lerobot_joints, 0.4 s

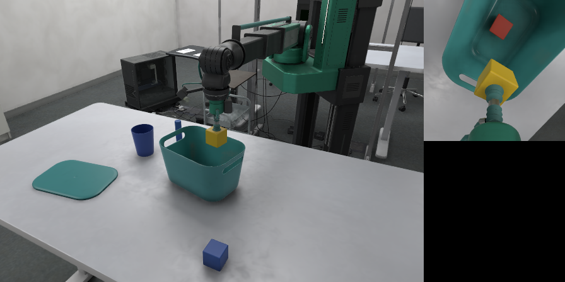R joints -52 95 174 181 0 -95 -121, 558 659 1027, 0 0 -100, -11 -99 0, 0. Torso joints 650. Camera 726 1423 1421, -17 -86 -48, -98 21 -2
{"j1.pos": -52.4, "j2.pos": 94.8, "j3.pos": 174.0, "j4.pos": 180.7, "j5.pos": -0.1, "j6.pos": -94.8, "j7.pos": -121.1, "grip.pos": 0, "t1.pos": 649.7}

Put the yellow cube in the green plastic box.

{"j1.pos": -52.5, "j2.pos": 92.8, "j3.pos": 173.0, "j4.pos": 179.7, "j5.pos": -0.2, "j6.pos": -92.7, "j7.pos": -121.0, "grip.pos": 0, "t1.pos": 649.7}
